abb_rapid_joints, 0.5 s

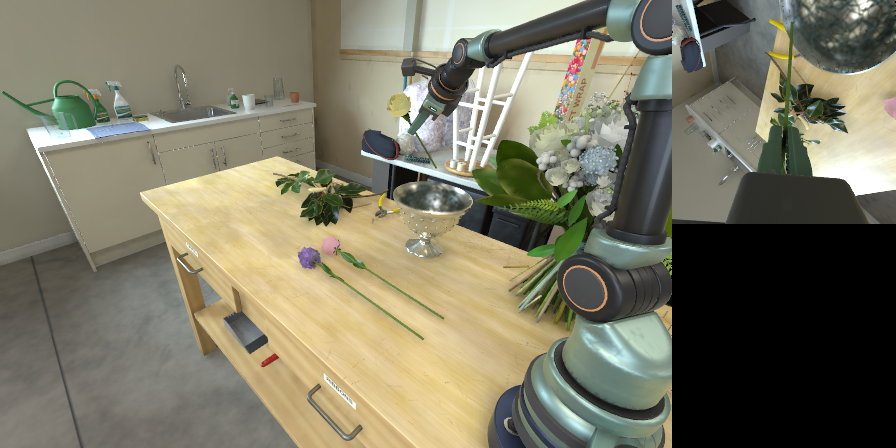R joints 30 3 99 31 128, 473 -275 353, 63 -37 -68, -16 80 -58, 4. Camera 45 397 532, 62 -61 -49, -70 -72 0
MoveAbsJ [30.1,2.8,99.3,30.9,127.6], vmax, fine, tool0;
g_MoveTo 4.0;

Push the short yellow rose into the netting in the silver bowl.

MoveAbsJ [35.6,10.4,89.1,31.9,162.1], vmax, fine, tool0;
g_MoveTo 5.4;
